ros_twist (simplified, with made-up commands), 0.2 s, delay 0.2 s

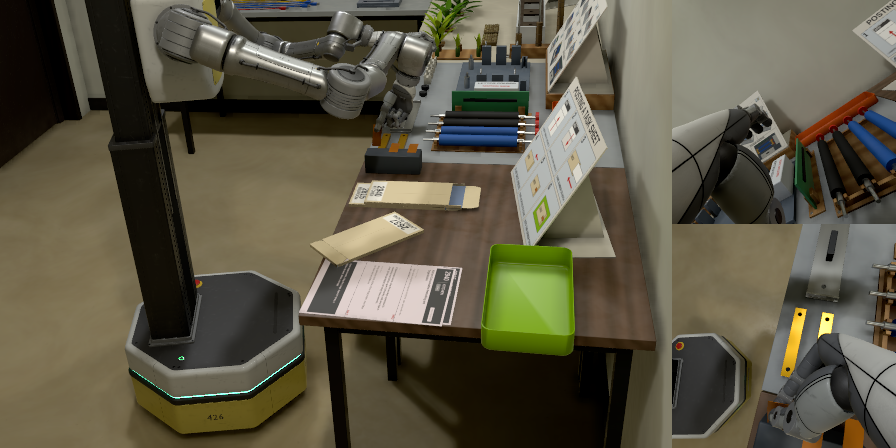R 541 -10 96, -60 -42 -68, 26 70 -67, 0, tips 17 40 134, 19 52 135, 7 48 68, -11 47 60. L 657 244 172, 47 -7 -88, -87 12 -47, 104, tips 6 39 115, 25 -142 112, 7 -143 112, -12 -143 109. Base. Camera 392 -2110 1000, 0 87 -49, 100 -5 -7

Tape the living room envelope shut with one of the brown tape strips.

right_twist: {linear: {x: 0.004, y: 0.015, z: 0.077}, angular: {x: 0.00, y: 0.00, z: 0.00}}
right_gripper: {position: 0.001}
right_thumb: {thumb_x: 0.005, thumb_y: -0.001, thumb_z: 0.000}
right_index: {index_x: 0.002, index_y: -0.005, index_z: 0.000}
right_middle: {middle_x: 0.000, middle_y: 0.000, middle_z: 0.000}
right_ring: {ring_x: 0.000, ring_y: 0.000, ring_z: 0.000}
left_twist: {linear: {x: 0.000, y: 0.000, z: 0.000}, angular: {x: 0.00, y: 0.00, z: 0.00}}
left_gripper: {position: 0.104}
left_thumb: {thumb_x: 0.000, thumb_y: 0.000, thumb_z: 0.000}
left_index: {index_x: 0.000, index_y: 0.000, index_z: 0.000}
left_middle: {middle_x: 0.000, middle_y: 0.000, middle_z: 0.000}
left_ring: {ring_x: 0.000, ring_y: 0.000, ring_z: 0.000}
cmd_vel: {linear: {x: 0.000, y: 0.000}, angular: {z: 0.00}}
